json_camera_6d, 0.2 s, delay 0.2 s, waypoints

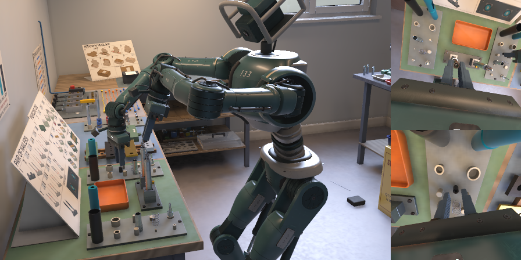R -294 122 1709, 3 94 33, -55 -26 80, 25. L -159 18 1409, -31 92 23, -22 -31 93, 13. Base. Camera 1498, -3 -95 -33
{"right": {"position": [-0.294, 0.122, 1.709], "rotation": [-0.837, 0.204, -0.508, -0.547, -0.261, 0.795], "gripper": 0.025}, "left": {"position": [-0.159, 0.018, 1.409], "rotation": [-0.926, -0.235, -0.294, -0.216, -0.307, 0.927], "gripper": 0.013}, "base": [0.000, 0.000, 0.000]}

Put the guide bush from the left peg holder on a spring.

{"right": {"position": [-0.295, 0.123, 1.708], "rotation": [-0.838, 0.201, -0.508, -0.545, -0.263, 0.796], "gripper": 0.025}, "left": {"position": [-0.157, 0.033, 1.416], "rotation": [-0.925, -0.225, -0.306, -0.230, -0.308, 0.923], "gripper": 0.000}, "base": [0.000, 0.000, 0.000]}
